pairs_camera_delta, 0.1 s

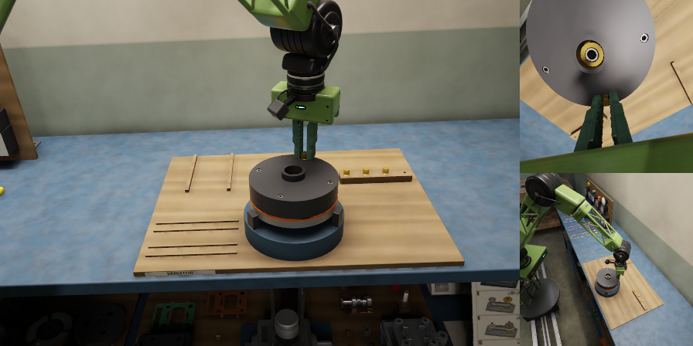R 84 -26 841, 4 86 51, -91 -18 37, 12. Base. Camera 538, -4 -86 -51

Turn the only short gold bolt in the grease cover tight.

position x=+0 y=+0 z=+0 rotation rx=+0.1 ry=+0.0 rz=+0.1 grip=+15 | base forward=+0 left=+0 turn_left=+0.0
